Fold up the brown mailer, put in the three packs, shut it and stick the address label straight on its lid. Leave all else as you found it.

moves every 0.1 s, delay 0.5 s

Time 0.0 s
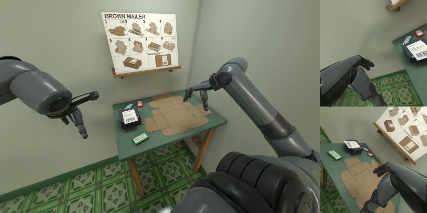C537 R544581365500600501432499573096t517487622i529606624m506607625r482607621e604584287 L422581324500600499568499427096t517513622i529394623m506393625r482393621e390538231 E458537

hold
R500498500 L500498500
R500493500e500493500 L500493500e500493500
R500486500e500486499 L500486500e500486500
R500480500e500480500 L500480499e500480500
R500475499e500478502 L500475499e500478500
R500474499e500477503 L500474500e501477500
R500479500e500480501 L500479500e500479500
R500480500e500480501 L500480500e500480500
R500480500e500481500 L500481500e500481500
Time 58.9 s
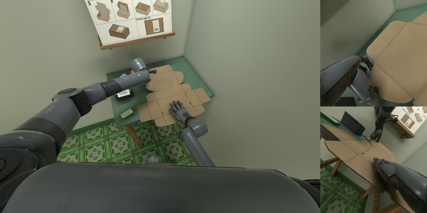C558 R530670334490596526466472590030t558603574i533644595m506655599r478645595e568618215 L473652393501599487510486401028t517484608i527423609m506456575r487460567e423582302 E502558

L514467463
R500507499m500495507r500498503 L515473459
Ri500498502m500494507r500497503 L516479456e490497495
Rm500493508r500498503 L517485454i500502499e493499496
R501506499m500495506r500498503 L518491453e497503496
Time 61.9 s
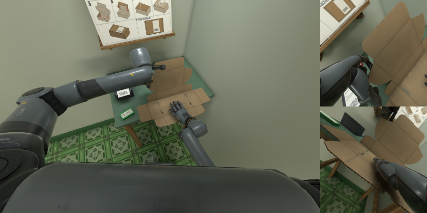C558 R529670334490596528466470589028t558603574i533642597m506653601r478644597e568618215 L482623368501599486509486402028t517484608i527423610m506456575r487460567e408575299 E502558

L498489507
Rm500491510r500500501
Rr500499501
Rm500490510
Rm500491509 L499497489501500500500
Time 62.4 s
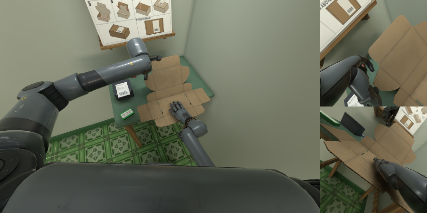C558 R529670334490596528466470589028t558603574i533643596m506653601r478644597e567618215 L478617379501599486510486401028t517484608i527423610m506456575r487460567e410571302 E502558

Rm500491509 L497491469502500500500
Rm500491510 L495488455503501501500e473497482
R501506497 L495488453504502501500e473496481
R501505498r500500499 L499494458503504500500e478498482
R500502499495500499500m500492508r500500499 L503500466502507500500
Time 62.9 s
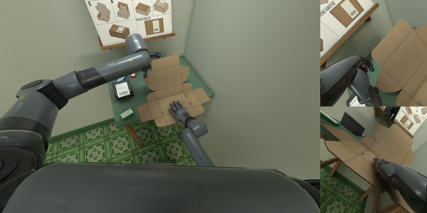C558 R529670334490595528466470589028t558603574i533642597m506653601r478644598e567618215 L478616377501599487510487401028t517484608i527423610m506456575r487460567e409571301 E502558

R500499499m500491509 L507506475502511500500
R500495499i500501500m500492508r500501498 L511513483502515500500
R500492499i500501499m500492507r500501497 L513516489502518500500
R500490499m500492507r500503496 L514518491502519500500
R501490497498500500500m500497502 L515519493502518499500
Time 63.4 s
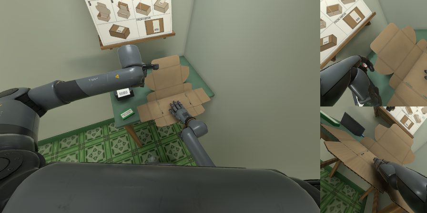C558 R530669334490596527466471590027t558603574i533642597m506652603r478643599e568618215 L477611354500600494503494400028t517484608i527423610m506456575r487460567e396570291 E502558

R502490494m500503497 L517520495502518499500
R504491488m500508492 L518520499501519500500
R505493482m500507493 L520522502501519500500
R507496475m500505495 L522523506500518500500
R509497470 L524524509500518500500
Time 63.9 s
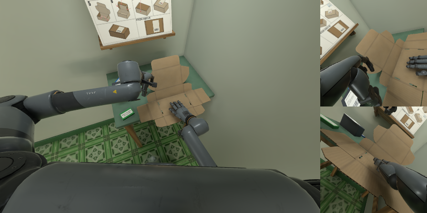C558 R530664332491597524466475591023t558603574i533642597m506644610r478641601e569618215 L485621347499600498468498405028t517484608i527423610m506456575r487460567e394573287 E502558

R510498467 L525524510500519500500
R510499466 L526524511499519500500e521500518
R510500466 L526525512499518500500e524499519
R509500467 L525526512500517500500
R509503468499501499500 L523528510500515500500
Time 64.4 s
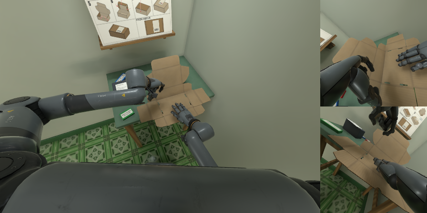C558 R533661322491597523466475591028t558603574i533643597m506652602r478641601e572614204 L495632350498600499440498420028t517484608i527423610m506456575r487460567e400577291 E502558

R507508470 L518530508499511500500
R505512473 L513534506500506500500
R504516476 L509537504500503500500
R503515482 L506530502
R501508491 L502515501
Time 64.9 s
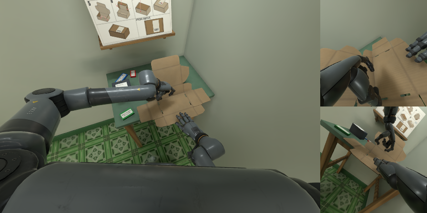C558 R538662302491597523467475591028t558603574i533643597m506653602r478642601e574602187 L509648356497600498416496446028t517484608i527423610m506456575r487460567e413578300 E502558

R500502498
hold
hold
Li500501500
hold
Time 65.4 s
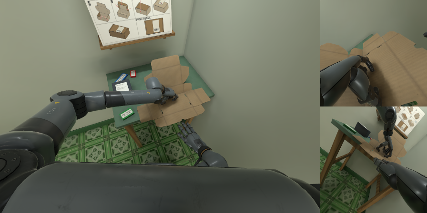C558 R540668293492597523467476591028t558603574i533643597m506653602r478642601e572596180 L513661358497600498414496450028t517484608i527423609m506456575r487460567e422583301 E502558

R500499500
Li500500499
hold
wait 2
Li500500501
L501502500
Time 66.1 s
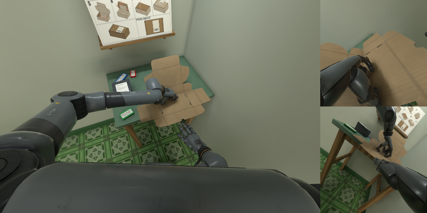C558 R540667293492597523467476591028t558603574i533643597m506653602r478642601e573596180 L513661358497600498414496449028t517484608i527423609m506456575r487460567e422584301 E502558

L501505500
L500508499
L499509499i500498501
L499510499
Li500497502
L499510499t501500500
Li500497503
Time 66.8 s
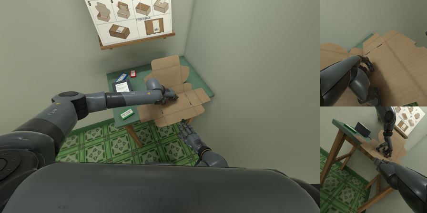C558 R540667293492597523467476591028t558603574i533643597m506653602r478642601e573596180 L513662358498600499414497449027t517484608i527425608m506456575r487460567e423584301 E502558

Lt501501501i500496503
hold
R500503502 L499511499
R499515508501499501500 Li500495504
R497525516
R495514524
R492494528 Li500494504
R493477522
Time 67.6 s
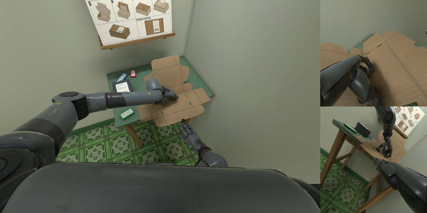C558 R540668293492597523467476591028t558603574i533643597m506653602r478642601e573596181 L513662359498600499414497450027t517484607i527425608m506456575r487460567e423584302 E502558

R495466517 Li500493504
R493465521m500504496 Li500492504
R490471528
R488481534
R486493538m500509489 Lt501501501i500491504
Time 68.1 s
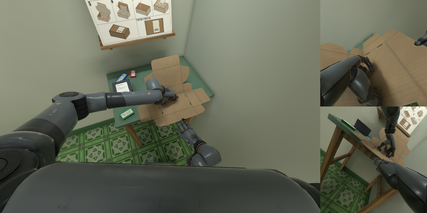C558 R537670303491597523466475591026t558603574i533643597m506649605r478642601e572604189 L514662359498600499414498450027t517485608i527425608m506456575r487460567e423584302 E502558

R487504537m500511487 L499512499
R489511531m500510488 Li501490505
R494511519m500505494
R499504505m500503496
R506494488 Lt501501501i501489505
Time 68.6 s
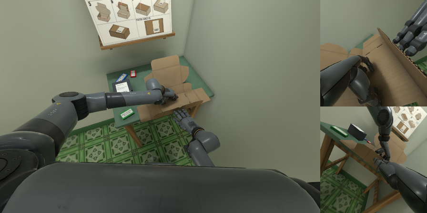C558 R531658319491597524466474591027t558603574i533642597m506650605r478642601e571612200 L513662359498600499414498449027t517484608i527425608m506456575r487460567e423584302 E502558

R512485475m500501499
R515483470m500498503
R518484474m500497504 Li501488505
R525479490m500498502
R531474507500500500500m500497503
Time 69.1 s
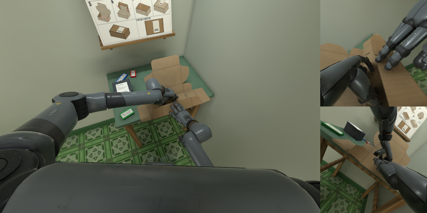C558 R530658321490596525466473590031t558603574i533642597m506658594r478642601e570614205 L514662359499600499414498450027t517484608i527424608m506456575r487460567e423584302 E502558

R533478525501500499500m500498503 Li501488504
R531485537501500497500 Li501487504
R530489544502500496500
R529491546503500496500m500499501
R528492547503500496500
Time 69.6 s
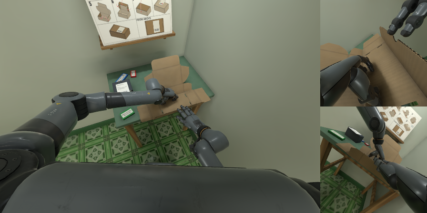C558 R541648314491596525466473590029t558603574i533642597m506655599r478642601e581606196 L514662359499600499414499450028t518484608i527424609m506456575r487460567e423584302 E502558

R528492547503500496500e515503539 L499512499t500502500i501486504
R528491547503500497500e513501538
R527492544503500497500
R517496528 Lt499501500
R506499510501500499500
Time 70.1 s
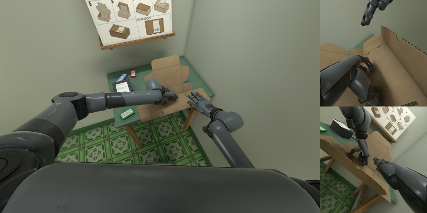C558 R557640336497596529464471589028t558603574i533642597m506653602r478642601e593609216 L514662359499600499414499450028t518484608i527424609m506456575r487460567e423584302 E502558

Li501486504
L500511499
R501502502
hold
R501502502t503498501i500499502r500501498
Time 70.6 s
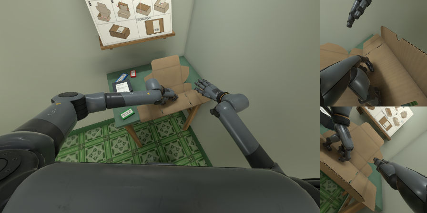C558 R567637353501594533463470588028t558603574i533642597m506653602r478642601e598608231 L513662358499600499414499450029t518485608i527423609m506456575r487460567e422584301 E502558

Rt519481511i499491510m500494506r501495504
Rt521453529i498483516m500480515r505455520 Lt499500500
Rt499425543i496469522m500465520r508414501
Rt456412538i497477515m500465515r507414463
Rt445434521i498483509m500476507r503451447 Li501486505
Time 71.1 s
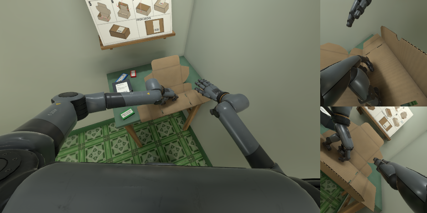C558 R567636353501594534462469587028t559603574i533643597m506653602r478641601e598609230 L513662359499600499414499449029t517485608i527423609m506456575r487460567e423584301 E502558

Rt460459503i499492504
Rt484480497 Lt500499500
Rt489491497r500500496
R503511499t492508500i499495501m500494500r500500498
R506527495t495513501i499491501m500488500
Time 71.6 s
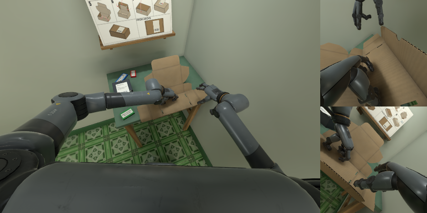C558 R567637353501594534462469587093t532500625i529609622m506609624r487541574e598609230 L513662359499600499414499449029t517485608i527423609m506456575r487460567e423584302 E502558

R503534499t499514501i499490500m500487500
R496529511t500508501i499491499m500487500
R489519525498500500500t500505500i499492499m500487500
R485508534496501499500t500500498i499491499m500495500 Li501487505
R480500536493501497500t499501498i500495500m500495500
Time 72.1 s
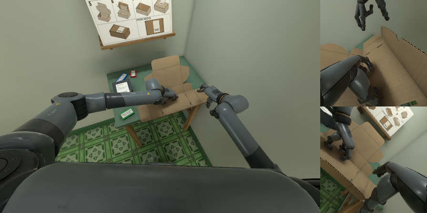C558 R568642351501594533462469587089t517494623i528599626m506601624r487540567e598609228 L513662359499600499414499450028t517484608i527423609m506456575r487460567e423584301 E502558

R474497533491501496500t499500500m500498500
R468494521490502496500t501515501i500494500m500492499r500500498
R464492504489502496500t502531498i499486499m500486497r500500497 L500512499
R466492488491501497500t504544491i498478497m500479495r500500497
R473493474494501498500t501493499i500505500m500506501r500500502 L500511499
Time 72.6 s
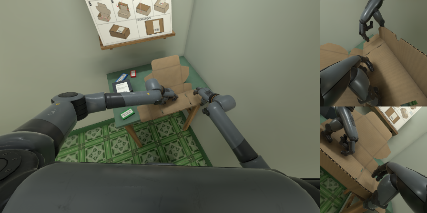C558 R562649363503596528463475589066t517503623i527585624m506586624r487540567e591613242 L513662359499600499414499449028t517484608i527423609m506456575r487460567e422584301 E502558

R484497474t500475502m500513503 Li501486505
R494500488t499467502r500500502
R498493502t500479500 Li501486504
R498478511501500501500t500487499
R503472516502500501500t501494499
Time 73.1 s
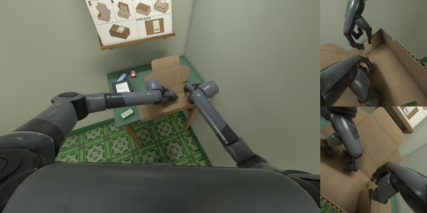C558 R545646361510599512464492593018t518535620i526569623m506570622r487540565e584615252 L514662358499600499414499450028t517484608i527423609m506456575r487460567e423584301 E502558

R514479516502500501500t501500499
R526489517t501505500 Li501486504
R535500518501499501500t500509501
R537507521502499501500t499509501
R533512524503500502500
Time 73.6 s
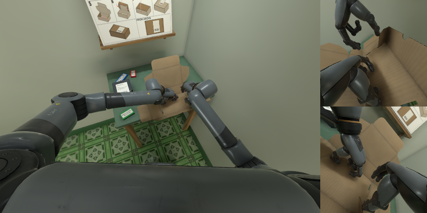C558 R543637361510599513464491593067t517499623i527583624m506583624r487540567e583615254 L514662359499600499414499450028t517484608i527423609m506456575r487460567e423584301 E502558

R527516529504500502500
R521519533505499502500
R514521536505499501500
R507523537503500501500
R497525531502500501500
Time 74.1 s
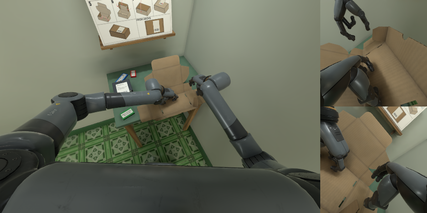C558 R559636371508598517464487592057t517509623i527583624m506583624r487540567e589611258 L513662359499600499414499450028t517484608i527423609m506456575r487460567e422584301 E502558

R486526519
R482520500500500499500
R485506481498500499500
R490493470496501498500
R493484468493501497500
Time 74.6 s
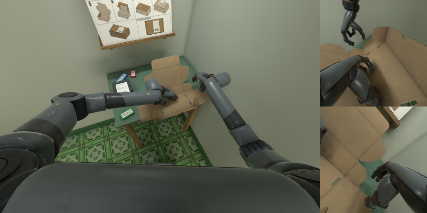C558 R564647389505597523463480591056t516510623i527583624m506583624r487540567e586608269 L513662359499600499414499450028t517484608i527423609m506456575r487460567e422584301 E502558

R487483472490501497500
R476485478489501497500i500499501
R465493485490501497500
R458502495494500498500
R465507501497499499500i500499500
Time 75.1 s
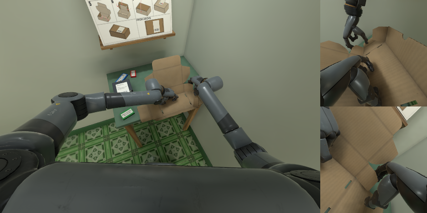C558 R557647379508598518464486592057t516510623i527584624m506583624r487540567e584612262 L513662359499600499414499450028t517484608i527423609m506456575r487460567e422584301 E502558

R484506503 Li501487504
R497503502499500500500
Ri500501500
hold
hold
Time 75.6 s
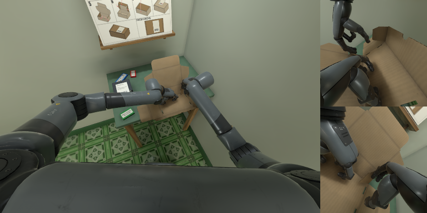C558 R541644371513599506465499594056t516510623i527582625m506583624r487540567e578613265 L514662359499600499414499450028t517484608i527422609m506456575r487460567e423584301 E502558

Ri500502499 Li501488504
hold
R502503503
R502504504i500502500
hold
Li501489504
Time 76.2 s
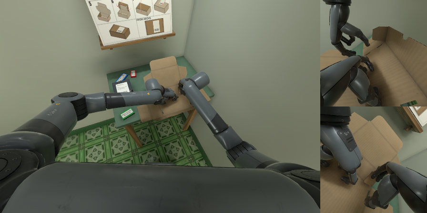C558 R540645371513599505465500594056t516510623i527582624m506583624r487540567e577613266 L513662359499600499414499450028t517484608i527422609m506456575r487460567e423584301 E502558

Ri500501501
Ri500502501
R505490497t500498500i500503500m500502500
R510472490500500501500i500503500
R515467487503500503500i500503500 Li501489505
R519474487506499507500i500501500 Lt501501500
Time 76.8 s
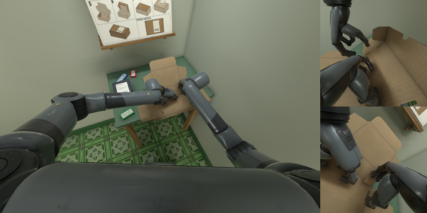C558 R540645371513599505465500594056t516510623i527583624m506583624r487540567e577613266 L513662359499600499414499450028t517484608i527422609m506456575r487460567e423584301 E502558

R522485487509499510500i500499500
R524491488512499512500i500498500
R526496488513499512500
R527499488514499511500
R528503489515500509500
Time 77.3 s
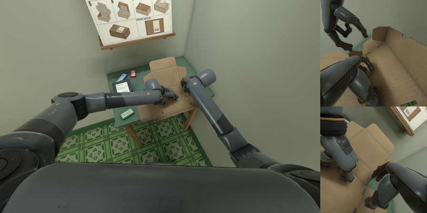C558 R545634367510599509465495593060t516509623i527587625m506585624r487540567e583613260 L514662359499600499414499450028t517484608i527422609m506456575r487460567e423584301 E502558

R529506490515500508500
R530509490516500507500
R530512490517500507500 L500512499
R528516492517500507500
R525520496517500507500
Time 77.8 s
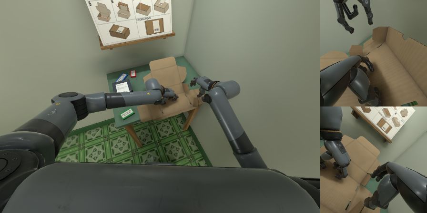C558 R557630360489594532466466588060t516508623i527585625m506585624r487540567e589614237 L514662359499600499414499449029t518485608i527423609m506456575r487460567e423584301 E502558

R521523500516500506500
R522525501514501506500e552450526
R520522501512501505500e530468527
R510511501507500503500e511488515 L499512499
R502503502
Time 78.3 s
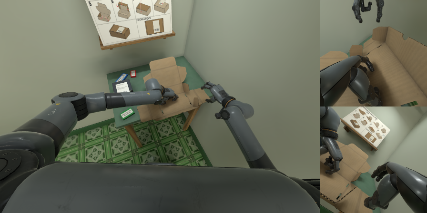C558 R572635355476575562473434570060t516508623i527585625m506585624r487540567e602604222 L514662359499600499414499449029t518485608i527423609m506456575r487460567e423585302 E502558

hold
hold
hold
R501514504
R501527506
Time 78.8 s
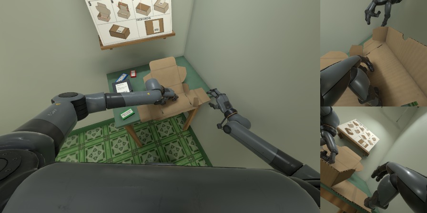C558 R579642355472562574478421558060t516508623i527585625m506585624r487540567e616590231 L513662359499600499414499450029t518485608i527423609m506456575r487460567e422584301 E502558

R500531508
R499527509
R498520512 Li501488504
R496514516
R495508520
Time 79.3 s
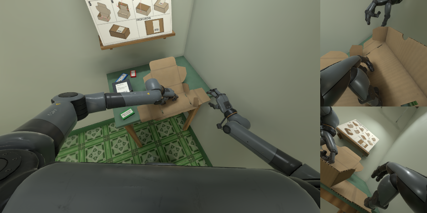C558 R579648356472562574478421558060t516508623i527585625m506585624r487540567e615592234 L514661359499600499414499449029t518485608i527423609m506456575r487460567e423584302 E502558

R495502520
R497492513
R501481506 Lt499500500
R504471503499500499500
R504464504497500499500e511488487 Lt499499500
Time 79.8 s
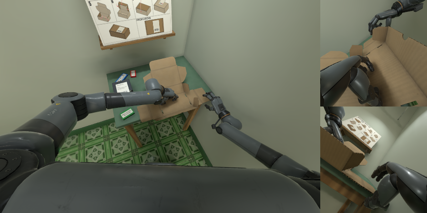C558 R577657362472561574479421558060t516508623i527585625m506585624r487540567e611597243 L513662359499600499414499449029t518485608i527423609m506456575r487460567e422584301 E502558

R496459506493500498500e499502480
R484457505489499497500t501502500e471531472
R474460499487499496500
R470468494487500495500
R464478493487501494500
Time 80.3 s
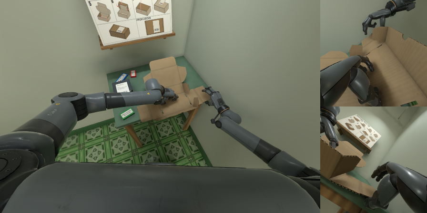C558 R577647366473563573478422559061t516507623i527585625m506585624r487540567e613595240 L513662359499600499414499449029t517485608i527423609m506456575r487460567e422584301 E502558

R460487492487501495500t501502501 Lt501501500
R461494492490500497500
R464500493493499498500
R468505493495498498500 Li501489505
R472506494496495499500t501501500
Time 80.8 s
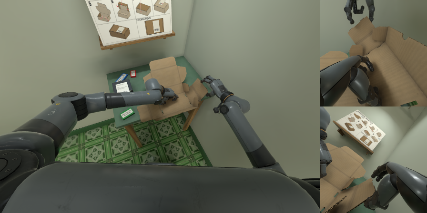C558 R563626363478580557471439574060t517508623i527585625m506585624r487540567e590614231 L514662359499600499414499449028t517484608i527422609m506456575r487460567e423585301 E502558

R476502495496489499500
R481496497495484498500
R487491500495482498500t502500499
R492487503496482499500 Li501489505
R496484505497482499500e528481528
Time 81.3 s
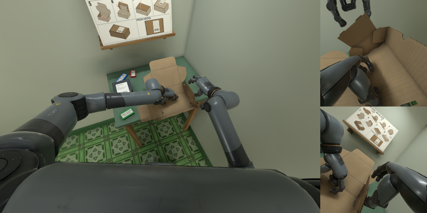C558 R546625358482587546468450581059t516509624i527585625m506585624r487540567e579618233 L514662359499600499414499450029t518485608i527423609m506456575r487460567e423584301 E502558

R499485506497483499500e522482527
R501491504498489500500
R501497503
Rt499499500
hold
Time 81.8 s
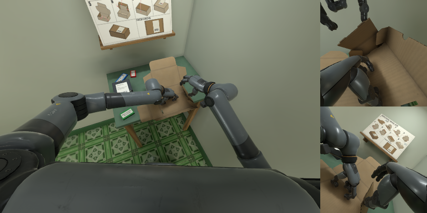C558 R537619356473591532440458568059t517509623i527585625m506585624r487540567e595610246 L513662359499600499414499449029t518485608i527423609m506456575r487460567e422585301 E502558

hold
hold
R504504505498492498500t500504500i500498499m500497500 L499505499
R506507507497484496500t500510500i499492499m500492500 L499497499499499503500
R506508509497482496500t500513500i499488500m500488500 L500489499
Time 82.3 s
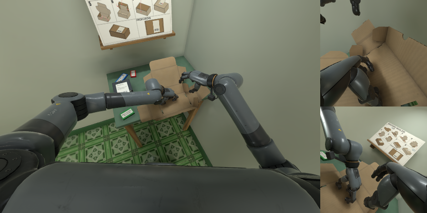C558 R537616357470591528434459563060t517509623i527585625m506585624r487540567e598607250 L514662359499600499414499449029t518485608i527423609m506456575r487460567e423585301 E502558

R505510507498482497500t500512500i499488500m500488500 L499482498500498501500i500496501
R502511505498481496500t500509500i499489500m500488500 L498473496501495499500i499506497
R498513504498481495500t500508500i500496500m500495500 L496469493502493497500i499510496
R496516505498483495500t500501500i500496500m500495500 L494468492502492497500
R496519506498484496500t500502500i500497500m500498500 L493469492502491497500i500504498
